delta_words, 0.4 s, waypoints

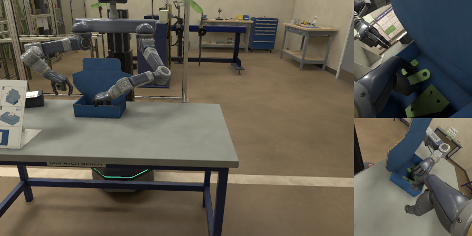R -618 476 1425, 1 99 14, 100 -2 10, 51, tips 15 14 125, 24 80 126, 6 80 125, -10 40 66, -21 39 60. L -422 577 1449, -24 95 17, 94 28 -19, 28, tips 14 -25 124, 24 -67 126, 7 -69 124, -10 -43 55, -22 -42 51. Base. Camera 601, 1 40 92, 100 -2 0

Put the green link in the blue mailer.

R right 0t500500500i500500500m500500500r500500500l501500499 L right 0 tipaway 0 open 11t500506500i499493500m500495500r500501502l500501502 B500500500
